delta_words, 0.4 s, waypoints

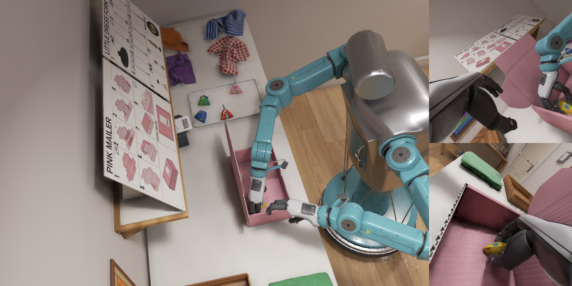R -6 1409 727, 0 100 0, -34 0 -94, 29, tips 15 22 124, 21 65 125, 4 67 125. L 63 1221 590, -55 82 16, 79 57 -23, 66, tips 15 -7 125, 21 -87 126, 4 -87 125. Base. Camera 2213, -10 80 59, 99 12 0

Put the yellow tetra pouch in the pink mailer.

R down 1 tipaway 0 open 6t500496500i501503500m500504500 L right 0 open 1t500500500i500500500m500500500 B500500500
